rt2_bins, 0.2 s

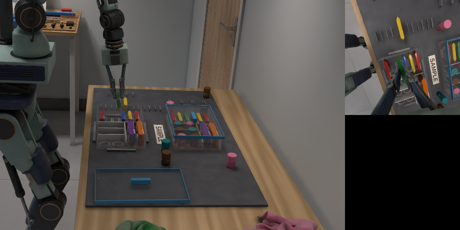R 350 -61 135, 11 0 -99, 99 2 11, 13. Base. Camera 298 -1783 822, 14 90 -41, 99 -12 8

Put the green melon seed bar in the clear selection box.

0 122 122 126 127 127 128 235 128 128 128
